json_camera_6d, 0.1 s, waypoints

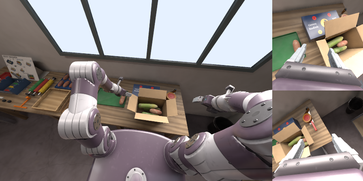R 404 84 544, 14 19 97, 88 43 -21, 94. L -81 21 793, 45 20 87, 75 44 -50, 75. Base. Head 8 53. Camera 906, 0 -61 -80
{"right": {"position": [0.404, 0.084, 0.544], "rotation": [0.455, -0.884, 0.109, 0.879, 0.427, -0.212], "gripper": 0.094}, "left": {"position": [-0.081, 0.021, 0.793], "rotation": [0.479, -0.877, -0.043, 0.752, 0.435, -0.495], "gripper": 0.075}, "base": [0.000, 0.000, 0.000], "head": [0.138, 0.919]}

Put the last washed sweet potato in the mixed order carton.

{"right": {"position": [0.404, 0.084, 0.545], "rotation": [0.455, -0.884, 0.108, 0.879, 0.427, -0.213], "gripper": 0.094}, "left": {"position": [-0.130, 0.040, 0.844], "rotation": [0.272, -0.962, 0.027, 0.888, 0.240, -0.393], "gripper": 0.075}, "base": [0.000, 0.000, 0.000], "head": [0.133, 0.919]}
